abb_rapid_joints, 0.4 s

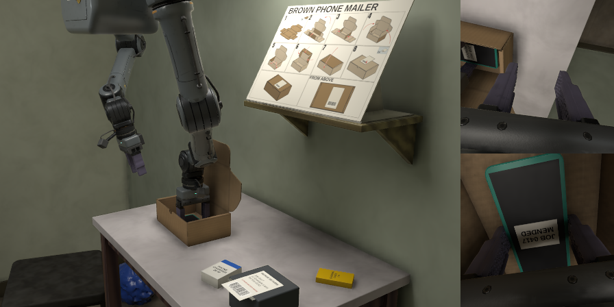R joints 11 9 -70 64 -26 -57 2, 232 1 17, 0 0 -100, -100 0 0, 75. L joints 48 42 -146 120 29 -62 103, 126 189 162, 26 -8 -96, 1 100 -8, 50. Torso joints 738. Base. Camera -397 -1261 616, 50 83 -25, 86 -52 0
T_ROB_R: MoveAbsJ [11.4,8.6,-70.2,64.5,-25.8,-57.4,2.1], vmax, fine, tool0;
T_ROB_R: g_MoveTo 74.6;
T_ROB_L: MoveAbsJ [47.6,42.2,-146.4,120.0,28.7,-62.5,103.0], vmax, fine, tool0;
T_ROB_L: g_MoveTo 49.8;
Set_torso [738.2];
Set_base [0.0,0.0,0.0];

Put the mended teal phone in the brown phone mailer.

T_ROB_R: g_MoveTo 84.7;
